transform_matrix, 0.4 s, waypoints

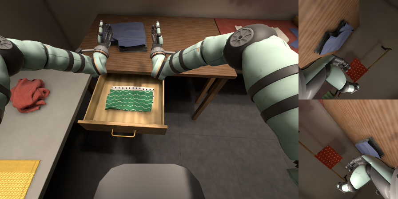R 708 -30 1030, 64 9 76, 76 12 -64, 44, tips 13 11 104, 18 68 105, 3 68 105. L 736 201 1019, 63 -12 77, -76 14 64, 45, tips 12 -11 104, 18 -68 105, 3 -68 105. Base. Head 0 49. Camera 154 2 1321, 53 0 -85, 0 -100 0
right matrix: 0.149 0.756 0.638 0.708 -0.989 0.116 0.094 -0.030 -0.003 -0.645 0.765 1.030; gripper: 0.044; thumb: 0.013 0.011 0.104; index: 0.018 0.068 0.105; middle: 0.003 0.068 0.105
left matrix: 0.180 -0.756 0.630 0.736 0.984 0.137 -0.117 0.201 0.003 0.641 0.768 1.019; gripper: 0.045; thumb: 0.012 -0.011 0.104; index: 0.018 -0.068 0.105; middle: 0.003 -0.068 0.105
base: 0.000 0.000 0.000
head: -0.001 0.849

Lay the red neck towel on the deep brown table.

right matrix: 0.150 0.755 0.638 0.709 -0.989 0.116 0.095 -0.030 -0.002 -0.645 0.764 1.029; middle: 0.003 0.067 0.105
left matrix: 0.179 -0.755 0.630 0.737 0.984 0.136 -0.117 0.201 0.002 0.641 0.768 1.018; thumb: 0.012 -0.010 0.104
base: 0.028 -0.112 -0.006
